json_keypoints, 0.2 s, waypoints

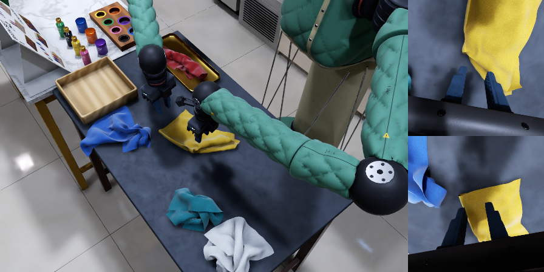R 679 -82 104, -3 10 -99, -96 -28 0, 30. L 623 89 103, 3 -11 -99, -94 -34 1, 30. Base. Camera 992 712 1104, -30 -50 -81, -86 51 0
{"right": {"points": [682.5, -93.8, 223.4, 702.8, -74.7, 104.1, 654.8, -88.7, 104.1]}, "left": {"points": [620.4, 101.7, 222.6, 599.9, 80.4, 103.7, 646.8, 97.3, 103.0]}, "base": [0.0, 0.0, 0.000]}

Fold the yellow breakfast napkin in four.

{"right": {"points": [661.1, -103.6, 224.8, 682.9, -90.3, 104.9, 635.2, -105.1, 105.0]}, "left": {"points": [587.8, 93.4, 222.0, 567.9, 75.8, 102.7, 610.0, 96.1, 101.8]}, "base": [0.0, 0.1, 0.000]}
